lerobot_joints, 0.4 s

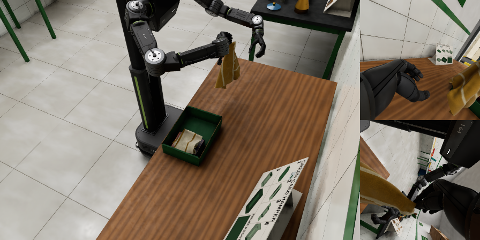R joints 69 45 -72 95 138 -62 -146, 492 -39 1201, 38 80 -46, -90 43 0, 0, tips 11 38 105, 19 42 106, 2 39 106, -11 38 102, -23 39 92. L joints 32 30 -27 68 102 -59 -8, 576 144 1037, -25 -82 -52, -95 30 -2, 34, tips 12 -16 105, 17 -63 106, 3 -62 106, -11 -63 102, -23 -65 91. Torso joints 903. Base. Camera 920 -1244 2075, -35 56 -75, 88 47 -7
{"right_j1.pos": 68.6, "right_j2.pos": 45.4, "right_j3.pos": -72.1, "right_j4.pos": 95.3, "right_j5.pos": 138.3, "right_j6.pos": -62.0, "right_j7.pos": -145.9, "right_grip.pos": 0, "right_thumb_x.pos": 10.5, "right_thumb_y.pos": 37.9, "right_thumb_z.pos": 104.9, "right_index_x.pos": 18.9, "right_index_y.pos": 42.4, "right_index_z.pos": 105.6, "right_middle_x.pos": 2.4, "right_middle_y.pos": 38.7, "right_middle_z.pos": 105.5, "right_ring_x.pos": -10.7, "right_ring_y.pos": 38.1, "right_ring_z.pos": 101.7, "right_little_x.pos": -23.5, "right_little_y.pos": 39.5, "right_little_z.pos": 92.0, "left_j1.pos": 32.0, "left_j2.pos": 30.3, "left_j3.pos": -26.8, "left_j4.pos": 67.5, "left_j5.pos": 101.7, "left_j6.pos": -58.6, "left_j7.pos": -7.6, "left_grip.pos": 42, "left_thumb_x.pos": 12.5, "left_thumb_y.pos": -16.2, "left_thumb_z.pos": 104.5, "left_index_x.pos": 17.5, "left_index_y.pos": -62.8, "left_index_z.pos": 105.8, "left_middle_x.pos": 3.4, "left_middle_y.pos": -62.3, "left_middle_z.pos": 105.6, "left_ring_x.pos": -10.7, "left_ring_y.pos": -62.7, "left_ring_z.pos": 102.1, "left_little_x.pos": -23.4, "left_little_y.pos": -64.7, "left_little_z.pos": 91.4, "t1.pos": 902.6, "forward.pos": 0.0, "left.pos": 0.0, "turn_left.pos": 0.0}

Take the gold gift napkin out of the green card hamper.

{"right_j1.pos": 68.6, "right_j2.pos": 44.5, "right_j3.pos": -71.2, "right_j4.pos": 90.3, "right_j5.pos": 139.9, "right_j6.pos": -70.9, "right_j7.pos": -150.4, "right_grip.pos": 0, "right_thumb_x.pos": 12.9, "right_thumb_y.pos": 46.5, "right_thumb_z.pos": 102.2, "right_index_x.pos": 17.2, "right_index_y.pos": 34.7, "right_index_z.pos": 102.6, "right_middle_x.pos": 3.2, "right_middle_y.pos": 35.6, "right_middle_z.pos": 103.7, "right_ring_x.pos": -10.7, "right_ring_y.pos": 37.9, "right_ring_z.pos": 101.7, "right_little_x.pos": -23.5, "right_little_y.pos": 39.4, "right_little_z.pos": 92.0, "left_j1.pos": 33.7, "left_j2.pos": 23.6, "left_j3.pos": -27.0, "left_j4.pos": 63.4, "left_j5.pos": 104.2, "left_j6.pos": -59.6, "left_j7.pos": -6.3, "left_grip.pos": 42, "left_thumb_x.pos": 12.4, "left_thumb_y.pos": -16.2, "left_thumb_z.pos": 104.5, "left_index_x.pos": 17.6, "left_index_y.pos": -62.5, "left_index_z.pos": 105.6, "left_middle_x.pos": 3.4, "left_middle_y.pos": -62.4, "left_middle_z.pos": 105.6, "left_ring_x.pos": -10.7, "left_ring_y.pos": -62.8, "left_ring_z.pos": 102.1, "left_little_x.pos": -23.5, "left_little_y.pos": -64.0, "left_little_z.pos": 91.7, "t1.pos": 902.6, "forward.pos": 0.0, "left.pos": 0.2, "turn_left.pos": 0.0}
